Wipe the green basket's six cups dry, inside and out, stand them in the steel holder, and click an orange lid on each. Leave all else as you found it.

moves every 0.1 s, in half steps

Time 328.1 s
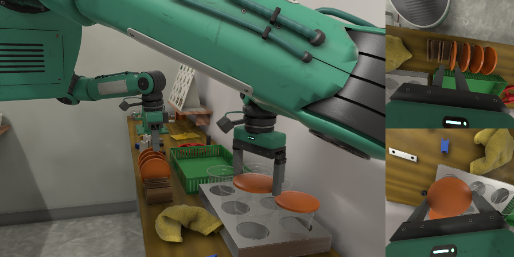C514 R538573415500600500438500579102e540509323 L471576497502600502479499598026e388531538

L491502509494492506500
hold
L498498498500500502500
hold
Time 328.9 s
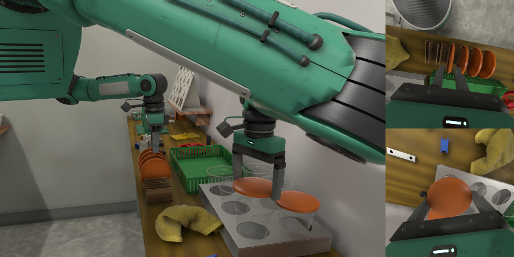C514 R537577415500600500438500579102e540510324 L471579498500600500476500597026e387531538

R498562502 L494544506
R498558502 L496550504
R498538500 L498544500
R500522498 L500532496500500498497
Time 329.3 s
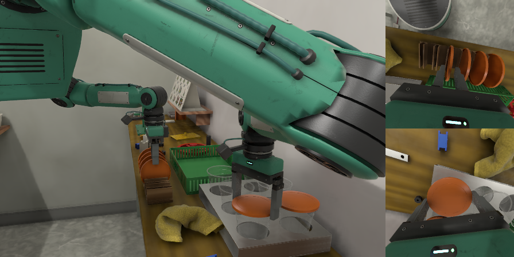C514 R538588416500600500438500579102e538514325 L470590499499600500476500597020e385533536

R498518498 L500516494
R498524498 L500508494500500500497
R498526498500500500500
R500526498 L502500500500500500497
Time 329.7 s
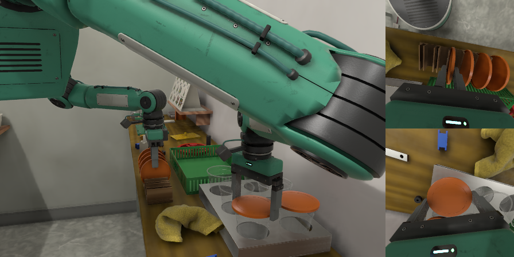C514 R537588416501600500438500579102e538514326 L470591498500600500476500597017e385534535

hold
R498518498 L502498500500500500497
R498504498
R498490498 L500498498500500500497
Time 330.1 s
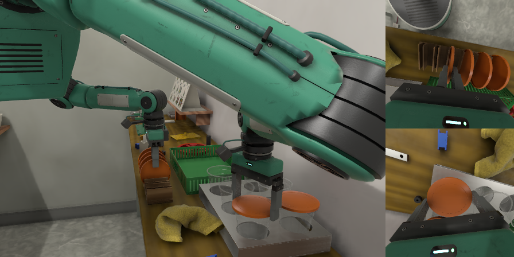C514 R538588416500600500438500579102e538514325 L470592499500600499476500597006e385534535

R498478498
R496476498 L496488498502500500497
R496486496 L496474498
L498454498500500500500
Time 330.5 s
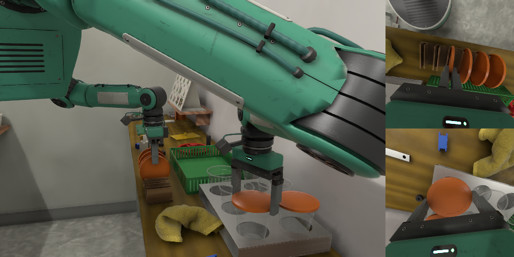C514 R537585416500600500438500579102e539513325 L470588498500600500476500597006e385534536

L500432500500500500507
R500498500 L500428500500500500500
L498444500e513482515
L498468498
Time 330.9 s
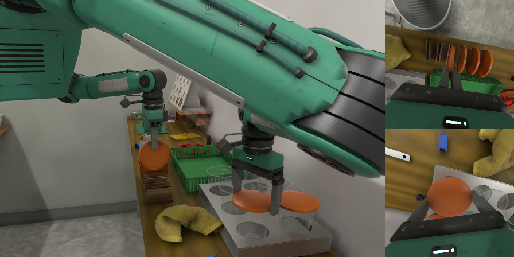C514 R537585416500600500438500579102e539513325 L470574499500600500476500597006e387530539

L498488498
hold
hold
R498510498 L506498498502504496500
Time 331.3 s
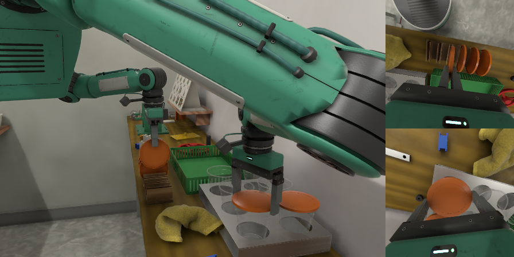C514 R537585416500600500438500579102e539513325 L470574498500600500476500597006e388529539

R498520498 L514496495503508490500
R498516498 L521492490505514482500
R498508500500500500510 L529492488506520473500
R498502500 L533490486506522471500
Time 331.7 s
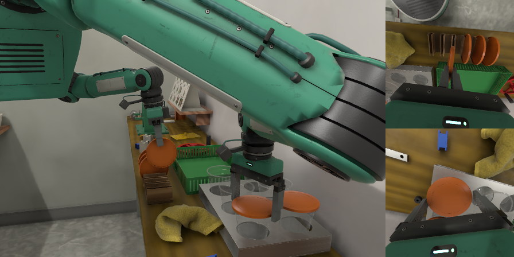C514 R537588416500600500438500579110e538515325 L476573496516599503489499599006e387529539

L535490485506522471500
L537490487508522471500
R500496498 L535488485508522471500
R500484498 L533488484508522469500
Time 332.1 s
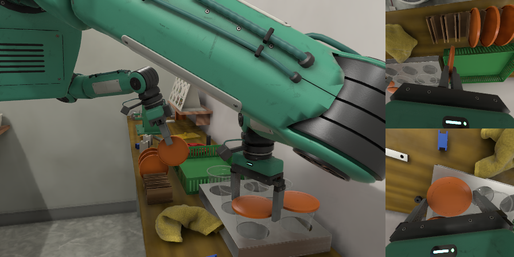C514 R538588415500600500438500579110e538514325 L485571493537593504505494600006e385529539

R498464500 L533488486508522469500
R498436500e514472499 L535486485506522471500
R498414502e518462501 L535486483506522471500
R499408518500506500500e519468517 L535488483508520471500
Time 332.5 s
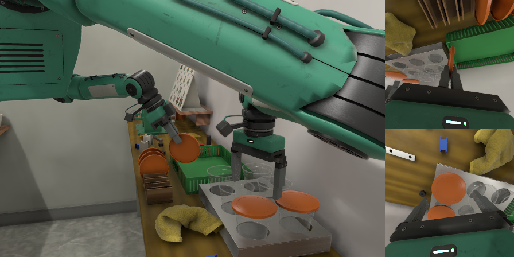C514 R538575416500600500438500579110e541509324 L492568491555584501518487598006e383529539

R501414538500510500500 L533488484510520471500
R504432562500516500500 L533488484512520471500
R506448582500522500500 L535488483516520473500
R507460592500524502500 L535490485518518475500
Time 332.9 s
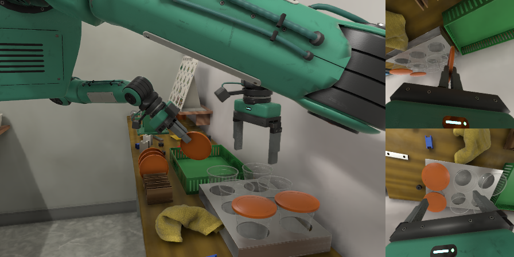C514 R539559432500600500451500587110e545506337 L501566487573568498530470591006e382531537

R507466592500524500500 L535490485520516474500
R505466592500524500500 L533490484524514476500
R505464592500522500500e503486598 L531490484528512478500
R505466592500522500500 L531492486531508482500
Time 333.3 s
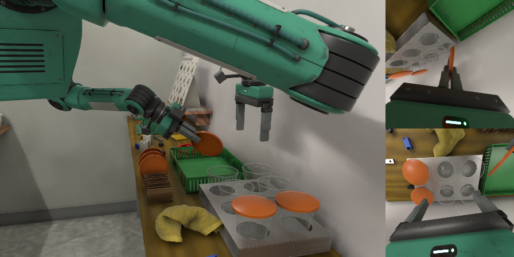C514 R541553450500600500465500594110e546505358 L508564484583556501532451581006e384536534

R503470592502522500500 L531494488531506482500
R495478593502516500500 L529494490533504484500
R488484587500508498500 L527494488533502484500
R487490565500504498500 L527494488533502486500e524522476
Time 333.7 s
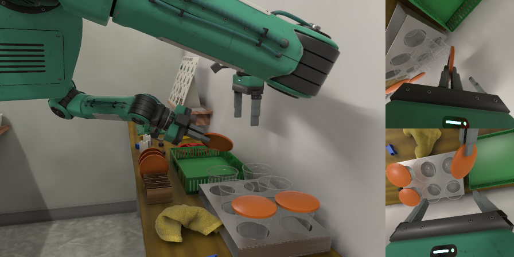C514 R541548471500600499477501597110e543502379 L515563482589544510527429565006e389542528

R489496541 L525494488533502486500e526518478
R495498516 L527494486535502485500e524520476
L527494484535502483500e524520474
R500498496502500500500 L527494486533502484500
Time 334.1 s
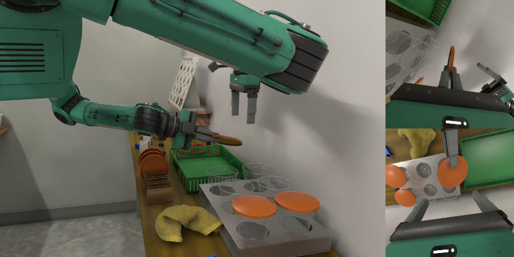C514 R539547477500600500478500597110e541502385 L522562479594527519517410541006e394546522

L527494486533502486500
L527494486533502486500
L527494486533502486500
L525494486533502486500
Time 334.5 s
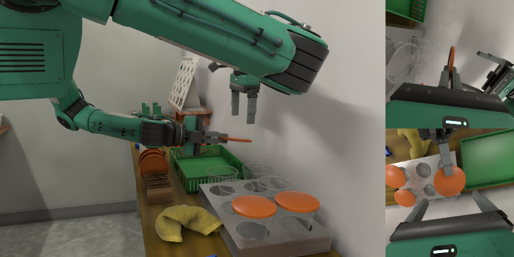C514 R539547477500600500478500597110e541502385 L528562477597513522509402519006e398550517

L523492486531502486500
L517494489523502488500
L511496491516500493500
L506498496508500497500
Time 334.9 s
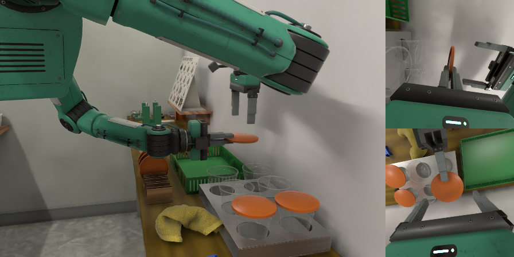C514 R539547477500600500478500597110e541502385 L532561475597501523501400501006e402552514

hold
hold
hold
R500510496
R499524492
